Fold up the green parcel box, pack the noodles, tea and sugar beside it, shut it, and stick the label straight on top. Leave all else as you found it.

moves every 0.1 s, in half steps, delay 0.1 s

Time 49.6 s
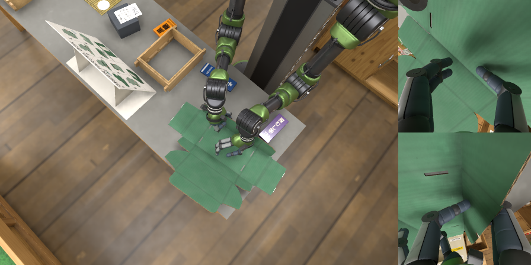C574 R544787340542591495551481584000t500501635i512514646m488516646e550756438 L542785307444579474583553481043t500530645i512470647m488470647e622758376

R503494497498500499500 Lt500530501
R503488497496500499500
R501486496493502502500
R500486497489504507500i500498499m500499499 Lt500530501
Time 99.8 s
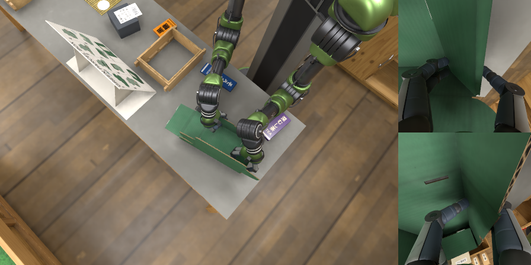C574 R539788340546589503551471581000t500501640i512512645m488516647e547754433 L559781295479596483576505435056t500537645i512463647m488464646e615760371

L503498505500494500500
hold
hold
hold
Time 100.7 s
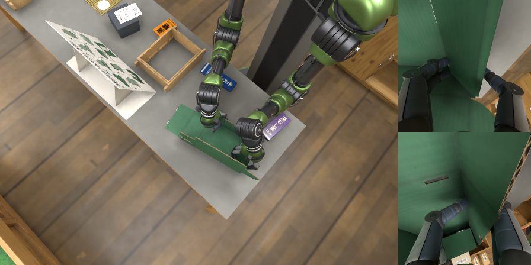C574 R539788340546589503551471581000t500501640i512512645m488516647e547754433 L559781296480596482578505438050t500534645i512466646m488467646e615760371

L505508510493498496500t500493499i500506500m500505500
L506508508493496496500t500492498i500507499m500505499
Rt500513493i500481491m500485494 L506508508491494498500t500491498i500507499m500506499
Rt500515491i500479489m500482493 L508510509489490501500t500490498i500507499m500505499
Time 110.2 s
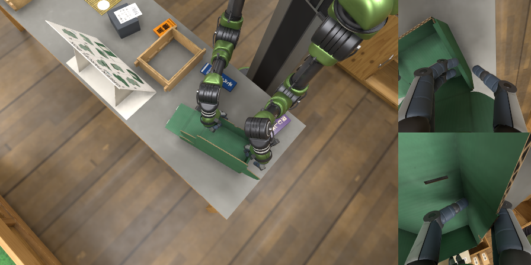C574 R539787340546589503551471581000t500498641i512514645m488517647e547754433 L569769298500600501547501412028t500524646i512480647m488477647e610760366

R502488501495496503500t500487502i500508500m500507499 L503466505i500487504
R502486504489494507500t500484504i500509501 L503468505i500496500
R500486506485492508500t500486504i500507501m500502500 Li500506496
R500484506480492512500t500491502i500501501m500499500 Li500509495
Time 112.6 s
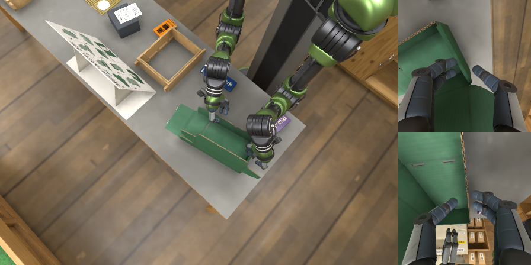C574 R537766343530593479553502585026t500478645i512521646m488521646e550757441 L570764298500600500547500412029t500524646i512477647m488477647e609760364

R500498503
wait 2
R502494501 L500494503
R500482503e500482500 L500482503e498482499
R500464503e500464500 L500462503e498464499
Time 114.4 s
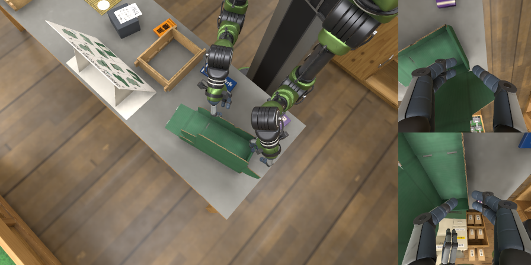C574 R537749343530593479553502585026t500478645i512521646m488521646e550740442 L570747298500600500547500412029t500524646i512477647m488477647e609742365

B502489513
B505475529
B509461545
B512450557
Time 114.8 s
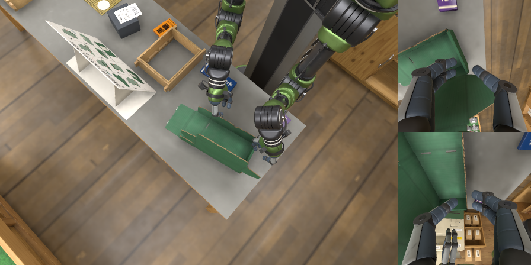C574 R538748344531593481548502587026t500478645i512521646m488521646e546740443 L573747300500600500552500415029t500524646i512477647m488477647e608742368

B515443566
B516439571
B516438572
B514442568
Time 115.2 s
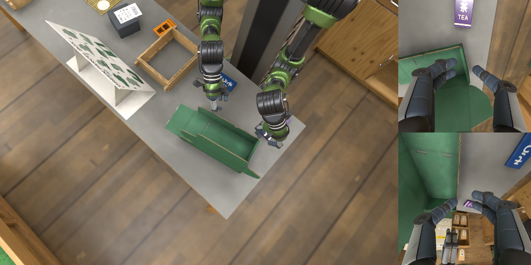C574 R535748351535593488528502596026t500478645i512521646m488521646e521740449 L579747316500600500569499428029t500524646i512477647m488477647e599742391

B513449560
B510459549
B507471535
R506500500 B503485518
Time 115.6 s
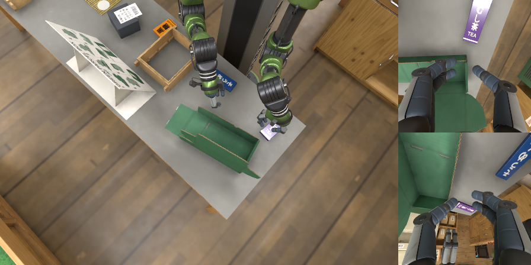C574 R533748355537593493515502599026t500478645i512521646m488521646e508740450 L582747326501600500579499438030t500524646i512477647m488477647e592742402

hold
hold
hold
hold
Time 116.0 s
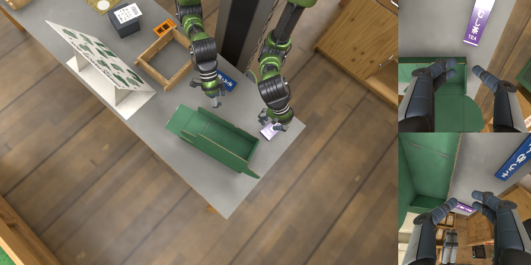C574 R535748355536593494513502599026t500478645i512521646m488521646e505740450 L583747327500600500580500440030t500524646i512477647m488477647e591742404

hold
hold
hold
hold
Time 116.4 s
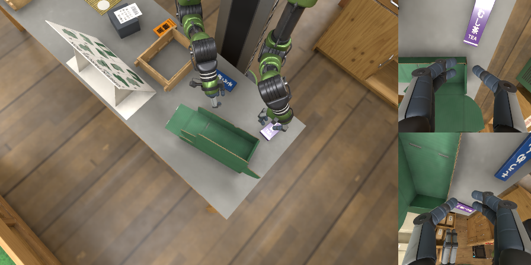C574 R534748355537593494513502599026t500478645i512521646m488521646e505740450 L583747327500600500580499440030t500524646i512477647m488477647e591742404

R500500500t500498500i500501500m500501500 L502500501499498502500t500499500i500502500m500501500
R490504497503506497500t500490500i500509500m500509500 L494506500495488509500t500497499i500503499m500503499
R474512491506514490500t500482500i500518500m500518500 L484514500489472519500t500489497i500509498m500508498
R452526480513530482500t500480500i500520500m500520500 L473526498480446536500t500496499i500503499m500503499
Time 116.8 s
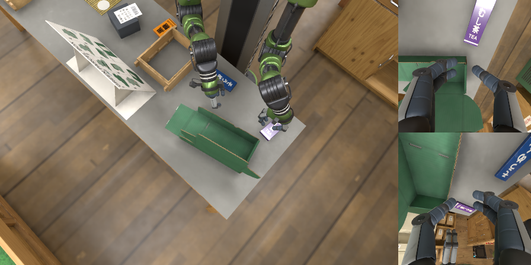C574 R534749354537593494514501599036t500473646i512525646m488526647e505740450 L583748327498600499581501442026t500522645i512479646m488479646e591742404

R434536470518544473500 L467534496473424550500t500491497i500508498m500507498
R429540469521548473500t500493500 L470534495473418553500t500505502i500497501m500498501
R435536471521548473500i500503500 L475528495476424550500t500505502
R443532475518544476500 L483522496478430544500
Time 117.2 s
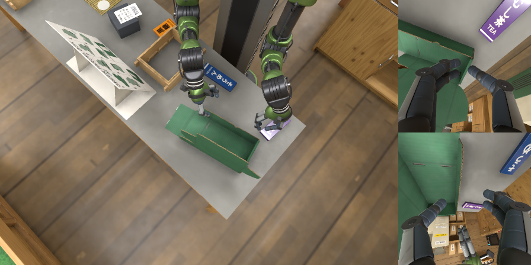C574 R525754350547588493534489593069t500456646i512542646m488542647e502739449 L577752326478596481595517473017t500517644i512483646m488483646e592743410

R447530476517542477500 L485520495482434540500
R447530479515542479500 L487516497483436538500
R447530479515542479500 L490514497486436538500
R449530480517542480500 L491514498487436536500
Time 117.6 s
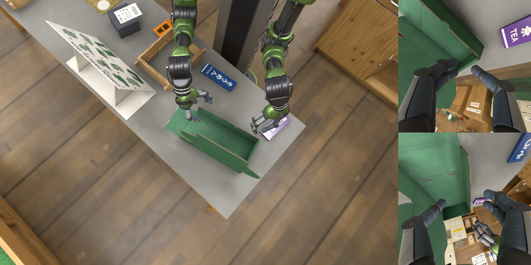C574 R517759346556582490552475582070t500456646i512543646m488543647e500739447 L575756324468587462593536504023t500521646i512480647m488481646e594742417

R449528480517542480500 L494512498489436538500
R449530480516542482500 L494512498490436536500
R449530480516542482500 L496510499493436536500
R452530480516540482500 L496508499494436535500
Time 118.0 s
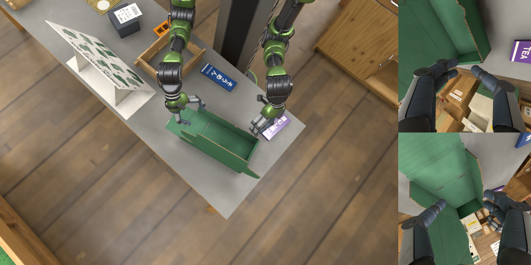C574 R509763342562577483565462566070t500456646i512543646m488543647e498738445 L574757323467578446578554531024t500521646i512480647m488480646e596742423

R452530480514540480500 L496508499494436535500
R456530478513538482500 L496508502496434533500
R458530475511536483500 L496508502498434533500
R462528473511536483500 L496506502498434533500
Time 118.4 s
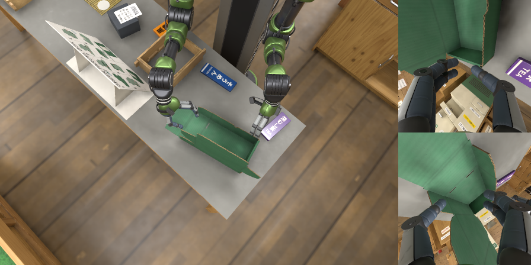C574 R501769338565571475573449546070t500456646i512543646m488543647e495737443 L573759322476570433548568554024t500521646i512480647m488480646e597741428

R464526472511534483500 L497504500500434531500
R469526471509532484500 L499504502502434531500
R475524471507530485500 L497504503504434529500
R481524470507528485500 L497504503505436531500
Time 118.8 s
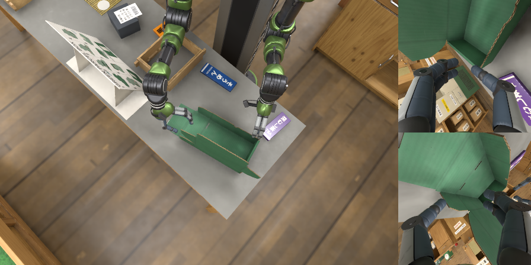C574 R496772334567568468575441532070t500456646i512543646m488543647e493736440 L573760322488568427519573565024t500521646i512480647m488480646e598741428

R485522469507526485500 L497504503505434531500
R489520472506520487500 L497502503505434531500
R493514478503516490500 L497502503508434531500
R497510482502512491500 L497500503509434529500
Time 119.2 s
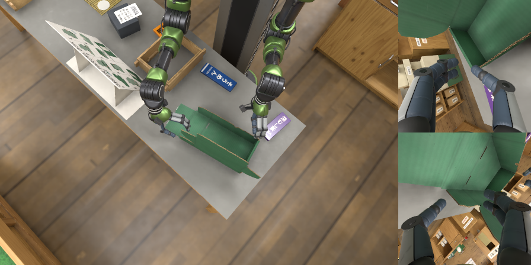C574 R494776328567563461573434519070t500456646i512543646m488543647e491734436 L573760322504569428480571567024t500521646i512480647m488480646e598741427

R499510486502510494500 L496500502511430530500
R499506489501508496500 L496500502516412537500
L496500502524392546500
L496500502531378553500
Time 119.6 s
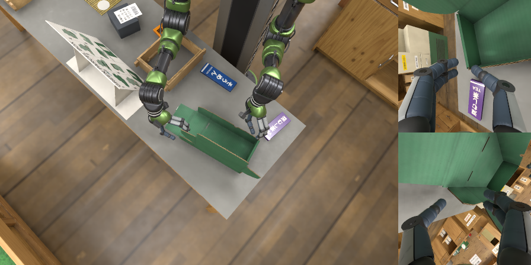C574 R494778326567562459572432515070t500456646i512543646m488543647e491734435 L572761322518575436446562558024t500521646i512480647m488480646e597742424

L496500502536370557500
L496500502540368558500
L496502502543368560500
L493504502546370560500
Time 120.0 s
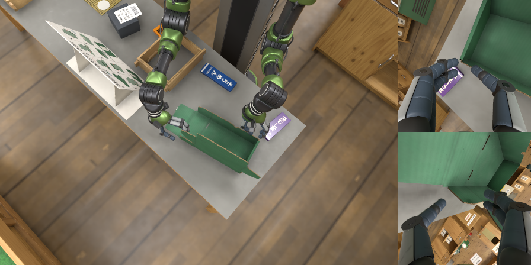C574 R494778326567562459572432515070t500456646i512543646m488543647e491734435 L572762323525593473404528507024t500521646i512480647m488480646e593743412

L493510502549372563500
L492518503549372566500
L490528505548376567500
L489542507542388562500
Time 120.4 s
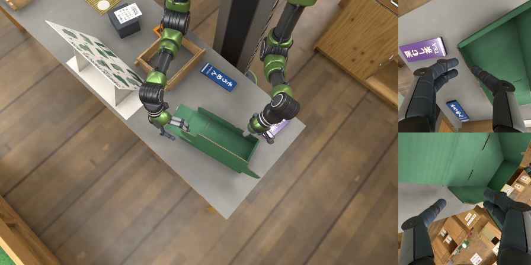C574 R494778326567562459572432515070t500456646i512543646m488543647e491734435 L570764324497600508416502446024t500521646i512480647m488480646e593742408

L488554508537406552500
L489564507526436538500
L492572503519462521500t500497500i500503500m500503500
L493574499513484506500t500493498i500505499m500505499
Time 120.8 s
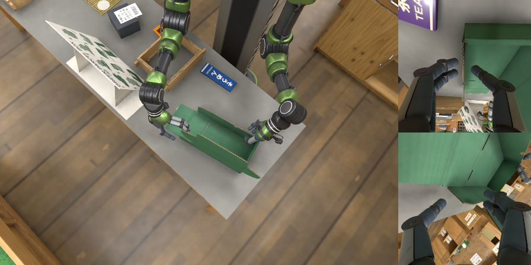C574 R494778326567562459572432515070t500456646i512543646m488543647e491734435 L568772325470594517444497417024t500521646i512480647m488480646e593743412

L494570498514496496500t500498500i500502500m500502500
L494562495516504490500t500492497i500506498m500506498
L495550493519508487500t500498501i500503501m500503501
L495536493519510487500t500497501i500504501m500503501
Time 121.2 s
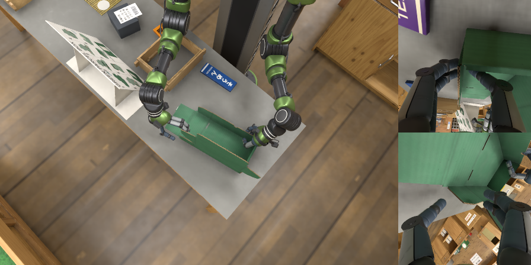C574 R494778326567562459572432515070t500456646i512543646m488543647e491734435 L567783324470592524446505416012t500514644i512485646m488485646e593743412

L498526496516508490500t500499502i500503501m500498501
L498514499512506492500t500496501i500505500
L497508500511506493500t500495500i500506500
L499502502508504494500t500494500i500503500
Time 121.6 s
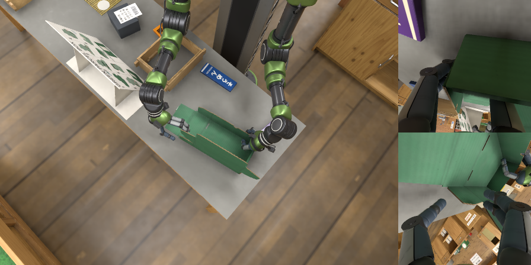C574 R494778326567562459572432515070t500456646i512543646m488543647e491734435 L567787323476591533443515419008t500512646i512489647m488485647e593742405

L499502502507504495500t500498499i500501499m500501500
L499502502t500492496i500507497m500508498
L499504502t500483490i500515493m500516494
L500504503t500475484i500523488m500522490
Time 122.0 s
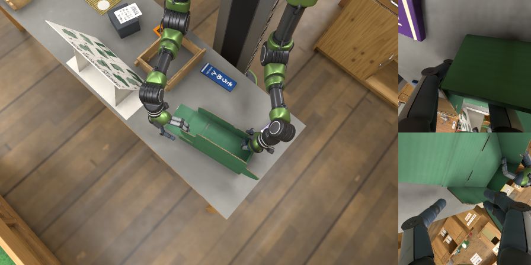C574 R494778326567562459572432515070t500456646i512543646m488543647e491734435 L567788323479591537442519421000t500507644i512491647m488488646e593742403

L500504503t500482489i500518491m500513494
L500504503i500519491m500513494
L500504503t500481489i500520490m500515493
Lt500479488i500522489m500517492
Lt500476485i500525487m500519490
Lt500475484i500526486m500520490
L500504503
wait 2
R508500497
R519502493500502500500
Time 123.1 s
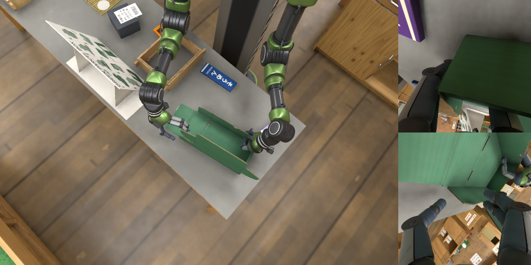C574 R494778326567562459572432515070t500456646i512543646m488543647e491734435 L567788323479591537442519421000t500505643i512492646m488490645e593742402

R536504489502504501500
R550506487503510503500
R562508498509522511500 Lt500476485m500521489
R569506509514534517500
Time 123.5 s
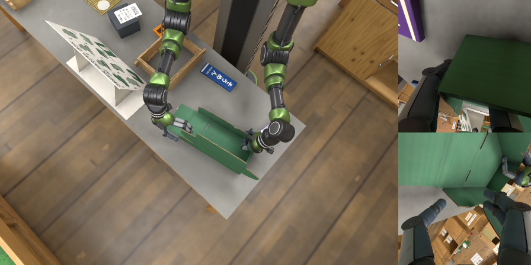C574 R499778324565563457573432512070t500456646i512543646m488543647e494734434 L567788323480591537442519421000t500505643i512492646m488490645e593742402

R574504521516540521500
R576500528514540520500
R577500526511530515500
R579498518
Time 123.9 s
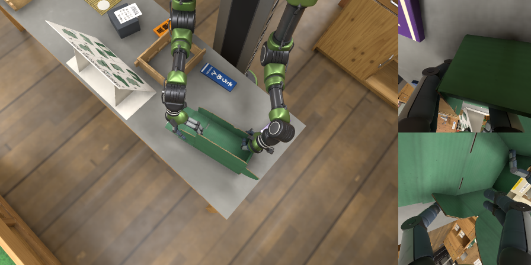C574 R510779326549572451580440491071t500455646i512543646m488543647e501736438 L567788323480591537442519421000t500505643i512492646m488490645e593742402

R580500505
R579500491t500502500
R573500473
R565502458
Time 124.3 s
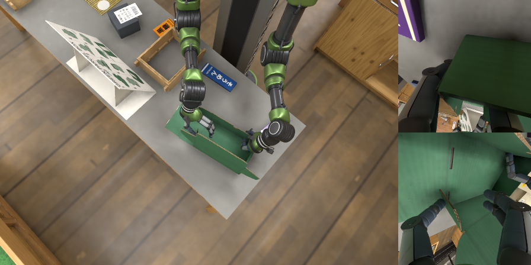C574 R520780327544574450581443486071t500455646i512543646m488543647e504736438 L567788323480591537442519421000t500505643i512492646m488490645e593742402

R551502443
R540502434
R525502434
R515502442501500498500
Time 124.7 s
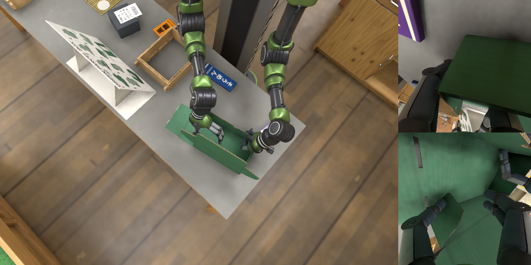C574 R529780318545575450581442486070t500456646i512543646m488543647e508731428 L567788323480591537442519421000t500505643i512492646m488490645e593742402

R504500461505502494500
R496496483513506488500 Lt500477486i500526485m500521488
R484492513528514476500
R472488536540522466500
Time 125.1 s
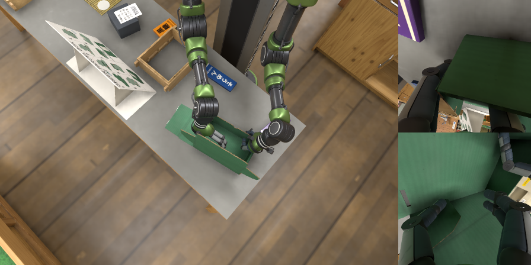C574 R531781312546575452579441484069t500457646i512543646m488543647e508727422 L567788323479591537442519421000t500505643i512492646m488491645e593742402

R453486555540530466500
R436486566530534471500
R426484571518542482500
R425480573508546491500t500499500
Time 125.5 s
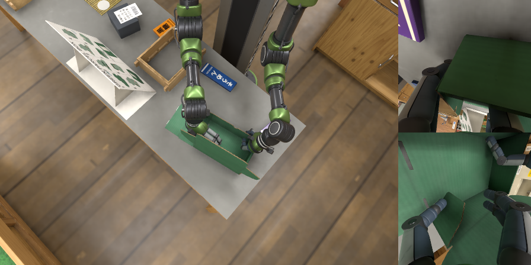C574 R525779319552575459565434462069t500457646i512543646m488543647e504727421 L567788323479591537442519421000t500505643i512492646m488491644e593742402

R440476586498544499500
R456474601490538505500
R471482623483540504500
R485492635480546502500
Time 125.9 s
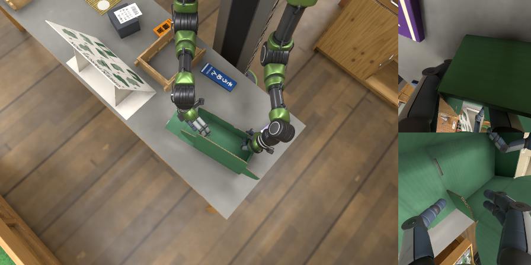C574 R515776331544574449552433447070t500456646i512543646m488543647e501734435 L567788323479591537442519421000t500505643i512492646m488491644e593742402

R502504630478554495500
R519512613481558489500
R535514580486556483500
R543516542490550481500
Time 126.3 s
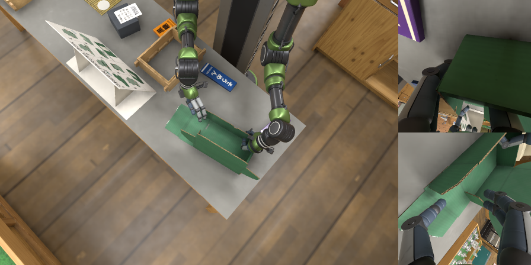C574 R514776351527566430534426442070t500456646i512543646m488543647e502742466 L567788323479591537442519421000t500505643i512492646m488491644e593742402

R534512500493538484500
R520506467495524488500
R501500446491512489500
R490494434485504493500 Lt500478487i500527485m500522488
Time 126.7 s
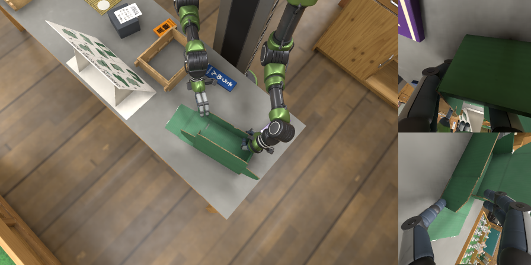C574 R519777351517562423515421440070t500456646i512543646m488543647e502742467 L567788323479591537442519421000t500505643i512492646m488491644e593742402

R490492428478492492500
R501490428472480492500
R519490432475460492500
R533490439482444493500
